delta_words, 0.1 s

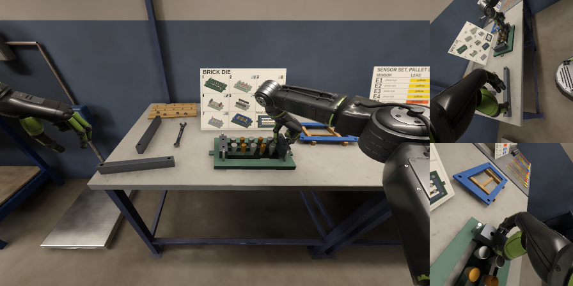R 271 370 479, 0 100 -1, 100 0 0, 26, tips 15 26 124, 24 66 125, 6 66 126, -10 43 56, -22 41 51. L -361 242 296, 0 100 0, -86 0 -50, 29, tips 15 -24 124, 23 -69 126, 7 -69 125, -10 -40 66, -21 -39 60. Base. Camera 442, 0 62 78, 100 0 0

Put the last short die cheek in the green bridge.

R left 1 down 1 tipaway 0 close 15t504538484i497480493m500479491r500499500l501499501 L near 1 close 1t500500500r500500500l499500500 B500500500
